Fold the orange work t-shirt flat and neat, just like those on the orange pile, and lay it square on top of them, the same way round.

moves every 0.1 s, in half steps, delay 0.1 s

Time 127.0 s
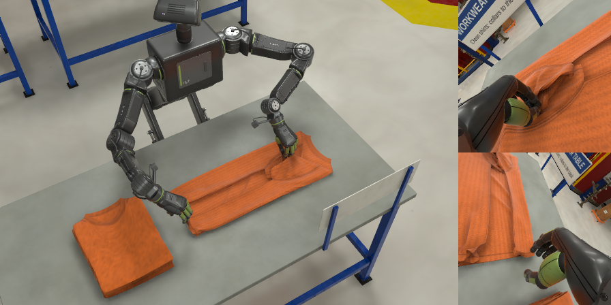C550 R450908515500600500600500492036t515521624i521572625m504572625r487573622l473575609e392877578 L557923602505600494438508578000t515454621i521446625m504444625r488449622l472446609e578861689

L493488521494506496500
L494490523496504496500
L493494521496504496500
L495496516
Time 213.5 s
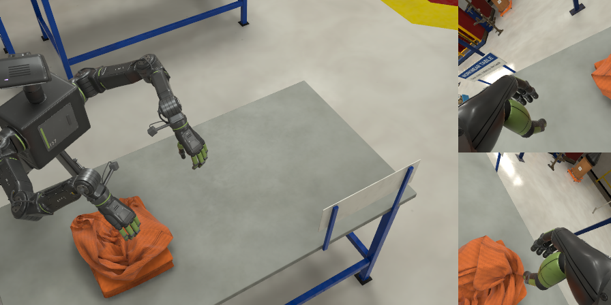C550 R418856470492600504589509455043t515518624i521575625m504576625r487576622l472578610e335847484 L465856540493600506425491565043t515482624i521424626m504424625r488424621l472422610e424820623

B502488527
B501495512
hold
hold
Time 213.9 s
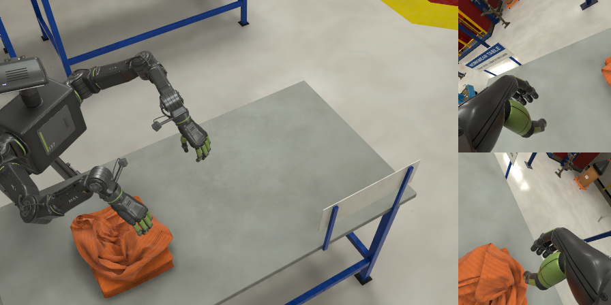C550 R425856474492600503592509461043t515518624i521575625m504576625r487576622l472578610e343847481 L467856546493600505421491560043t515482624i521424626m504424625r488424621l472422610e419820627

hold
hold
hold
R498500502500498500500i500501500l500501500 L492500501500498500500
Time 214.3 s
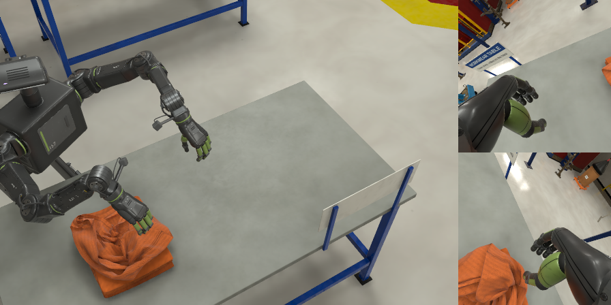C550 R425856474492600503592509461043t515518624i521575625m504576625r487576622l472578610e343847481 L467856547493600505421491560043t515482624i521424626m504424625r488424621l472422610e419820627

R502502506500494500500t500499500m500501500r500501500 L484502499500496500500l500499500
R507506512500490498500l500501500 L472506498500492498500
R511510513500486498500t500499500i500501500m500501500r500501500l500502500 L460510495500490498500
R515516515500480498500t500499500m500501500r500501500 L447514490498486498500
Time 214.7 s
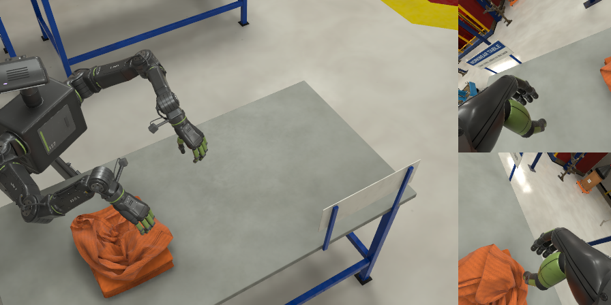C550 R426858475492600503594508466044t515517624i521576625m504577625r487577622l472579610e343848482 L463858546494600505418492557043t515482624i521424626m504424625r488424621l472421610e419820628

R519520519500476496500t500499500i500501500m500501500r500501500 L437522488498482498500m500499500r500499500
R522524523500472496500 L431528485500480496500
R522528525500470496500t500499500i500501500m500501500r500501500 L426530481500478496500
R522530525500470496500 L426536481500476498500
